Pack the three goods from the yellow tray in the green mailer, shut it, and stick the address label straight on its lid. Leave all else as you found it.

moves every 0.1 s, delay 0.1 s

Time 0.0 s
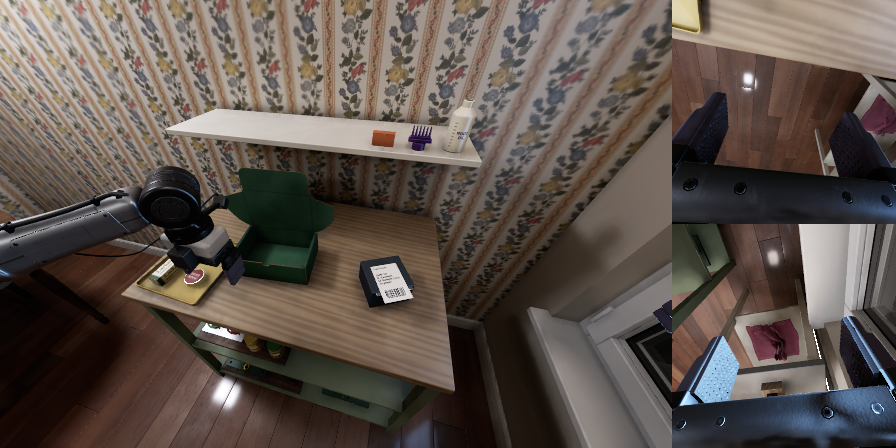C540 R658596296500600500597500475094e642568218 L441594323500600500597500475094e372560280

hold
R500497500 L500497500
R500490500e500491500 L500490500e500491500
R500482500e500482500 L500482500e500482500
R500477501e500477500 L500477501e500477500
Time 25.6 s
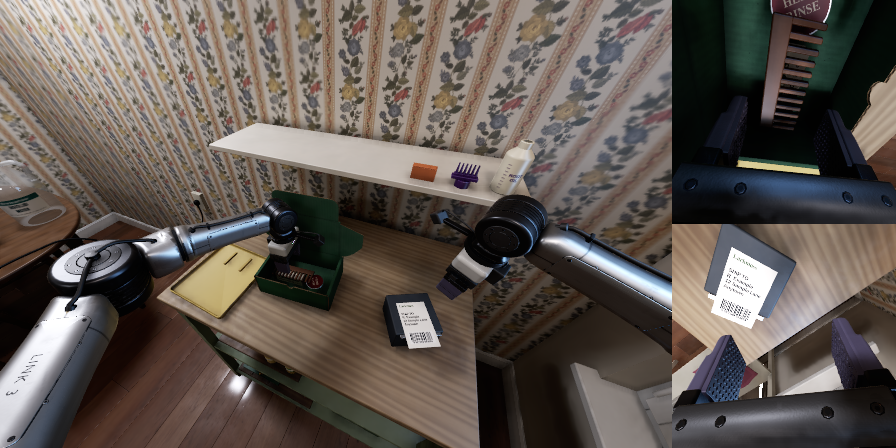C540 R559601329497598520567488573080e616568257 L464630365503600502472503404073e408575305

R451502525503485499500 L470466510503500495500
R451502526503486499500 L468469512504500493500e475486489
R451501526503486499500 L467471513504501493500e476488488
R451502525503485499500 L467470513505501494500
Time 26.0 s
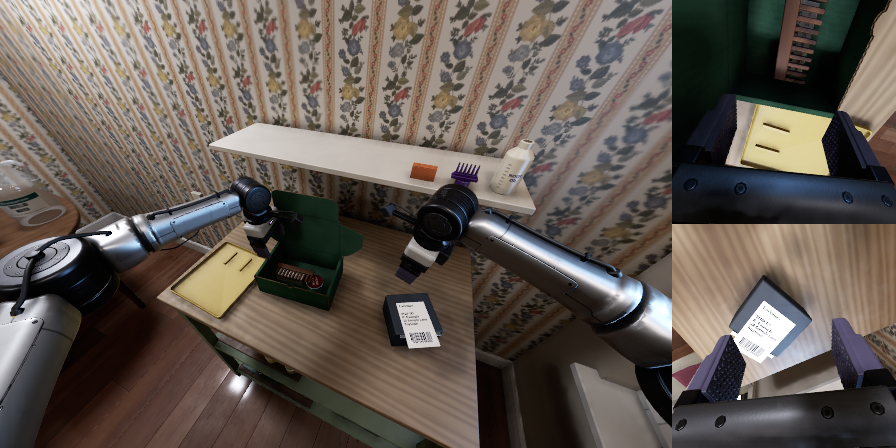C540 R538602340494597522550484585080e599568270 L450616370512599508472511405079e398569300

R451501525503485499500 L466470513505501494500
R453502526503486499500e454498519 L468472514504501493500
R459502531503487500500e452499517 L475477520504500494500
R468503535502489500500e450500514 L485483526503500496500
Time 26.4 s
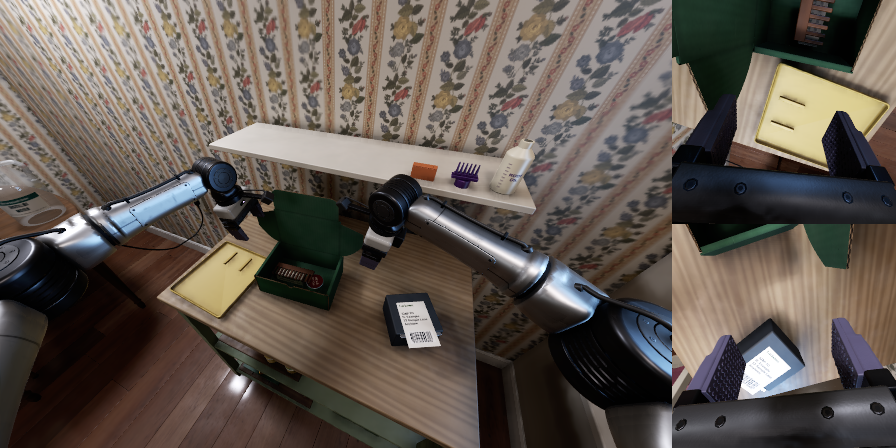C540 R521603350490597524533481592080e579568278 L438606376520597513472519406079e392567297

R485503534501493500500 L496492526502500498500
R498502528 L503498521
R504501516501500500500 L504501512
hold
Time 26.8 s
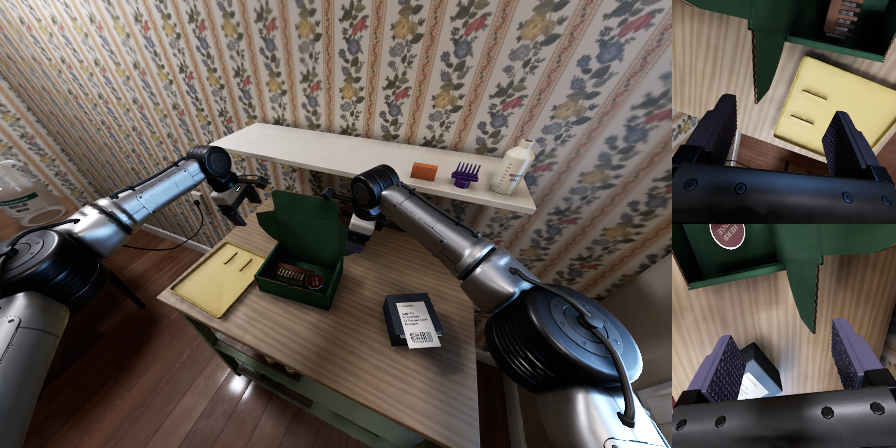C540 R517604361489596524527480594080e564569281 L438604385522596515473521406079e400567301

R502500501
hold
R501501501 L500501501
R500508502 L502508502
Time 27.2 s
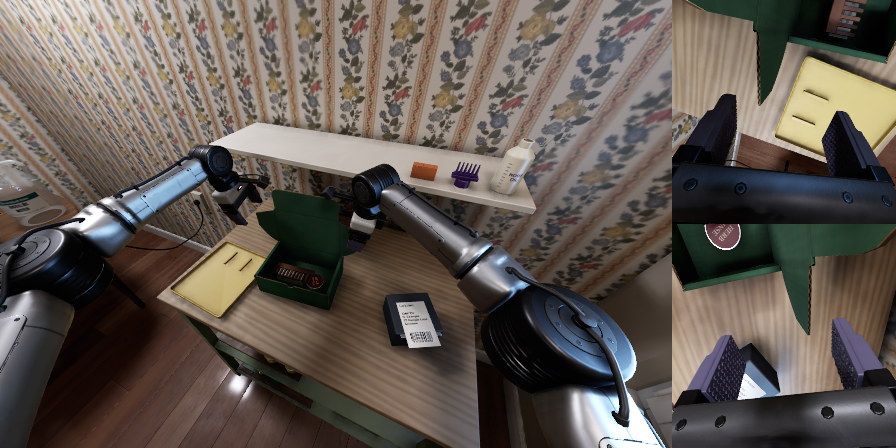C540 R517604362489596524527479594080e565569281 L438604385522596515473521406079e400567301

R499517504500501499460 L504516503500501500460
R498523505500501499460 L505523504500501500460
R498524506500500500460 L506525504500500500460
R498522506 L505522504
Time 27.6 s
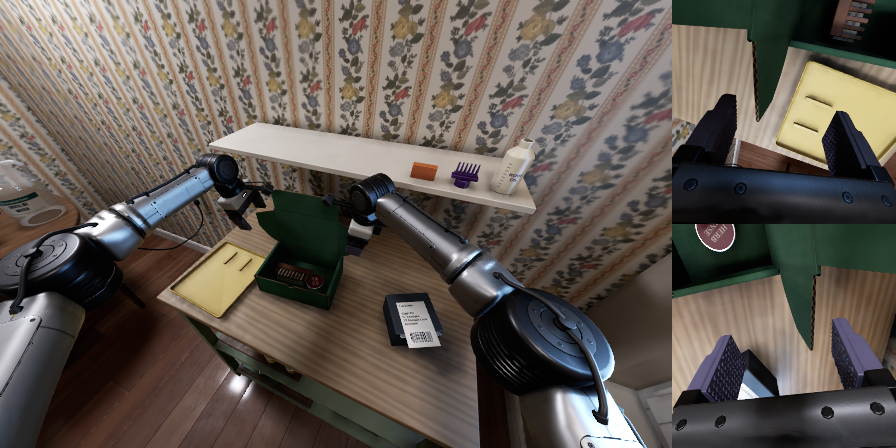C540 R517612364489596524528479594079e561573281 L440612387522596515472521406078e402571303

R498517505501500500460 L504517503500500500460
R499510502500500500460 L502510502500500500460
R500503501500500500460 L501504500500500500460
R500500500500500500460 L501500500500500499460
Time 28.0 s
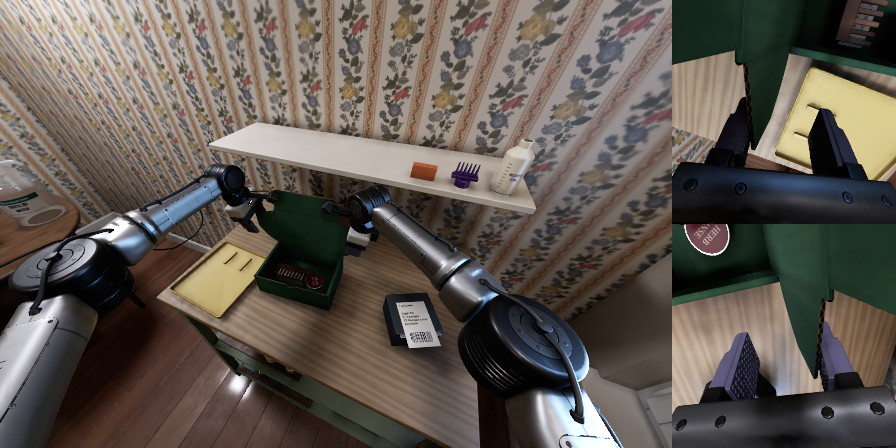C540 R516617365489596525528479594038e559576282 L441617387522596515472521406038e404573303

R499500500500500500460 L500499500500500500460
R500500500500500500466 L500500500500500500467
hold
hold
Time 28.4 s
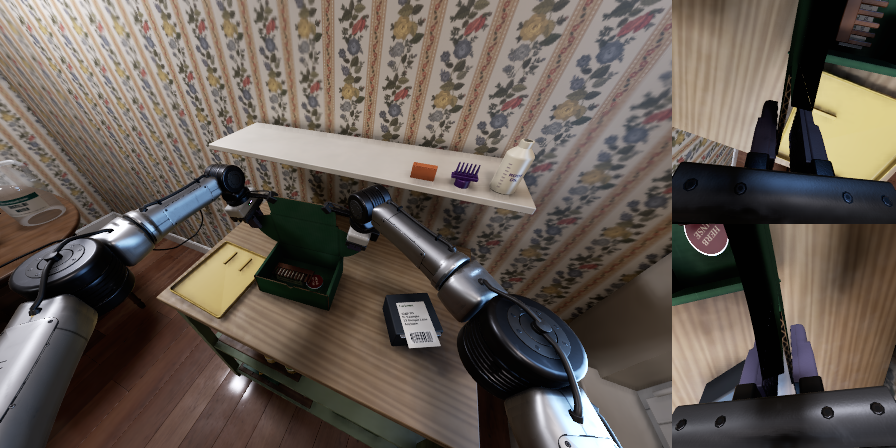C540 R516617365489596525528479594007e559576281 L441617387523596515472521406006e404574303

hold
hold
R498501498500505501500 L499500498500496499500e495496498
R497501495500510502500 L499501496499491498500
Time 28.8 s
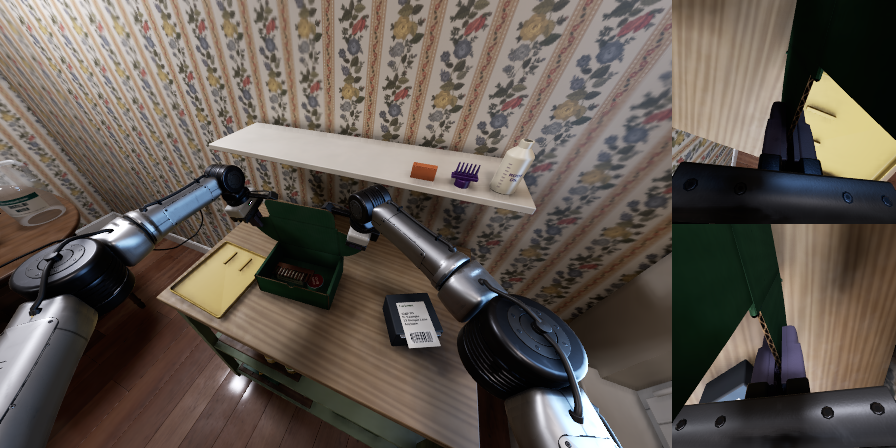C540 R516618365489596525533479592002e560577281 L441618387523596515476521405002e403574303

R496502493500514503506 L499501494498486498506
R495503493500517504500 L500502492498483497500
R495502494500519504500 L500501492498481497500
R494501494499519504500e504498499 L501501492497481497500
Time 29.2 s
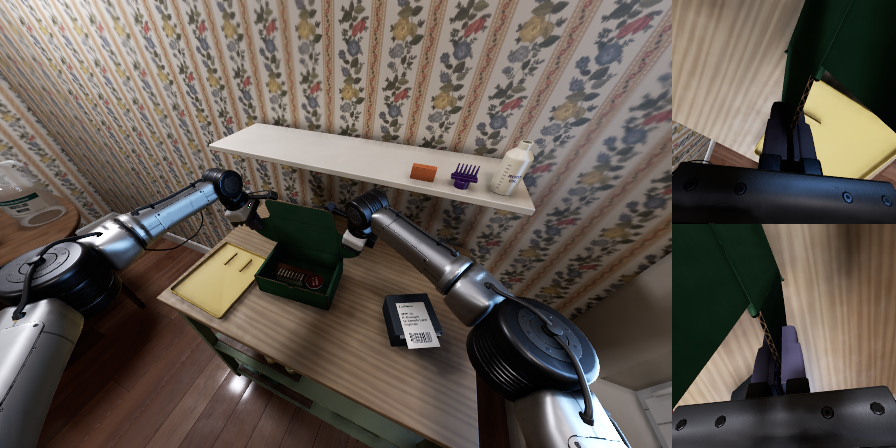C540 R514618362491596528556482581002e564577281 L440618384523596518502518402002e398573301

R494501494499519504500 L502500493497481497500e492496496
R493501494499518504500 L502500493497481497500
R493501495499519504500 L503500493497481498500
R492502496499519504500 L503500493497481498500
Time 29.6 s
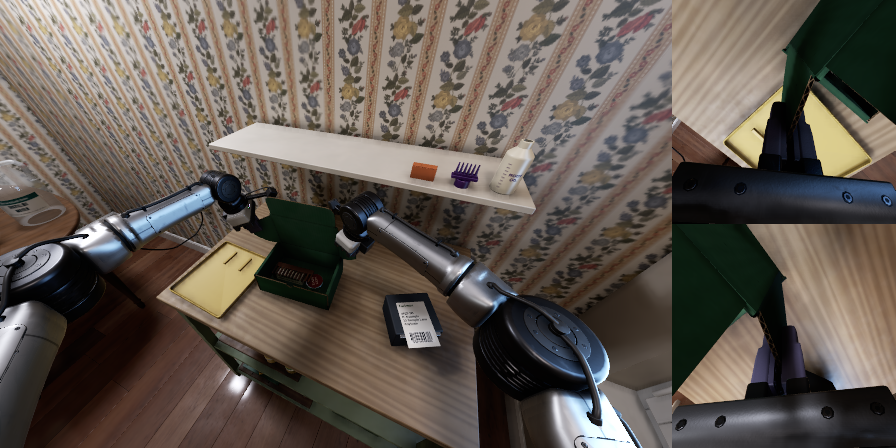C540 R513618360493596528575486565003e564576281 L441618381522596520526514404003e394572299

R492500497498519503500 L504499493496481498500
R492500497498519503500 L504499494496481498500
R492500498498518503500 L505499495497481499500
R492500499498518503500 L506499495497481499500
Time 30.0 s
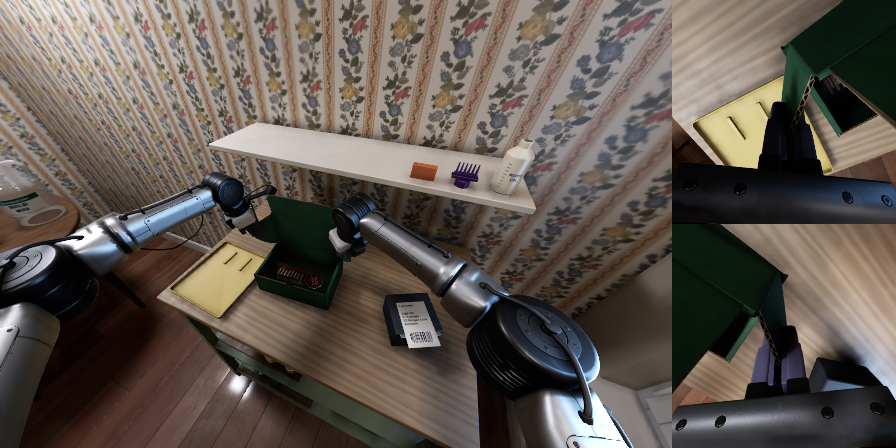C540 R509618359497596527592492539003e562576281 L443618378518596521555508417003e393571298

R491500499498519503500 L506499495496481499500
R491500499498519503500 L506499495497481499500
R491500500498519502500 L507499495497481499500e503495502
R491500501498519502500 L507499496497481499500e505493503
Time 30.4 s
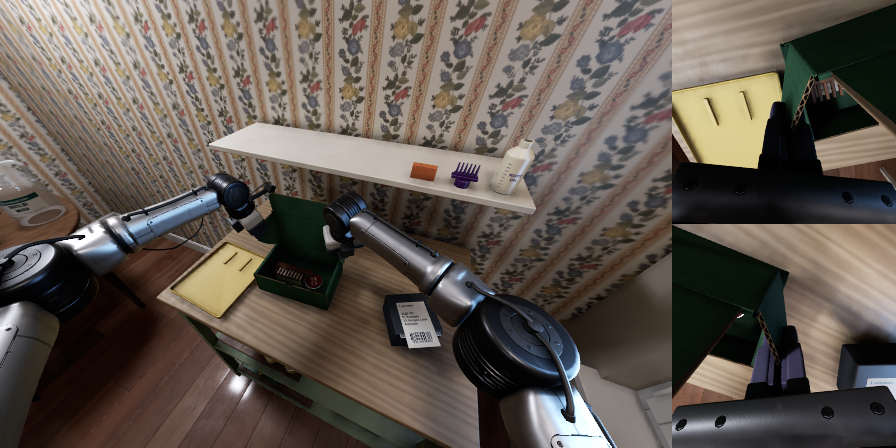C540 R506618358500597525599496515003e556576282 L445618376514597521574504433003e394571298

R491500502498519502500 L507499496497481500500
R491500502498518502500 L507499496498481500500
R493500502499515501500 L507499494498481500500
R495500502500511501500 L506499491499481499500
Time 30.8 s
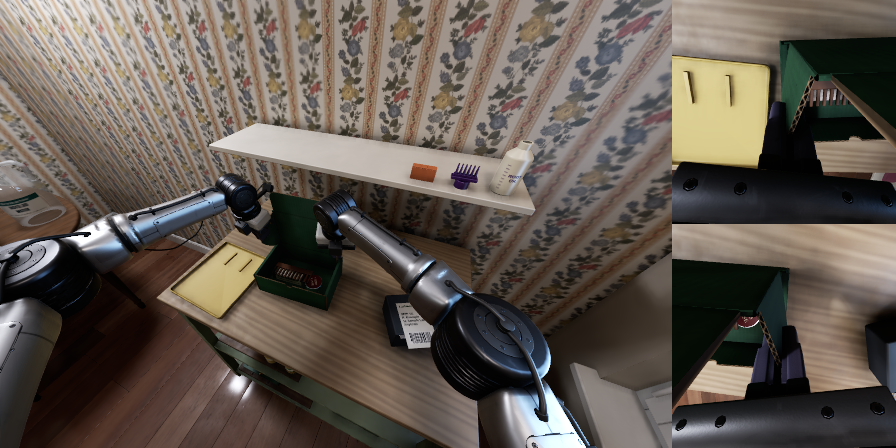C540 R503618359503597523599499489003e548576282 L448618375509597521590501457003e396569299

R496501502502508500500 L506500488501482499500
R497503501504507500500 L505502486503482498500
R498505499508503499500 L504504483507484497500
R500507496512498498500e528501500 L502507480512487497500
